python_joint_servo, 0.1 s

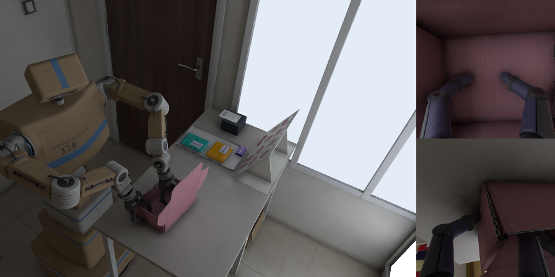R joints 93 5 -103 88 -65 -21 85, 471 -39 21, 39 15 -91, 5 98 18, 20, tips 0 -14 143, 0 23 146. L joints 101 2 -120 72 -56 1 -114, 522 101 19, 30 -4 -95, -13 -99 0, 48, tips 0 34 146, 0 -30 146. Torso joints 422. Base. Camera 1019 -741 1297, -29 69 -66, 88 47 10
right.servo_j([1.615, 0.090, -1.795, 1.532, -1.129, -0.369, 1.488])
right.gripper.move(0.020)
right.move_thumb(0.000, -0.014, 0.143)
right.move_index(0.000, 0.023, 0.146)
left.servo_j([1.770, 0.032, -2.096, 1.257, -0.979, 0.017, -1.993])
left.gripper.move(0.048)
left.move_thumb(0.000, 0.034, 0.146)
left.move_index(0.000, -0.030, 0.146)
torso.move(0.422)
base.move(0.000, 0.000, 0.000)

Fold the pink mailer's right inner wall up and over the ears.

right.servo_j([1.595, 0.188, -1.783, 1.610, -1.044, -0.387, 1.422])
right.gripper.move(0.000)
right.move_thumb(0.000, 0.002, 0.135)
right.move_index(0.000, -0.017, 0.125)
left.servo_j([1.740, 0.022, -2.114, 1.233, -0.969, 0.014, -2.003])
left.gripper.move(0.033)
left.move_thumb(0.000, 0.027, 0.146)
left.move_index(0.000, -0.027, 0.147)
torso.move(0.421)
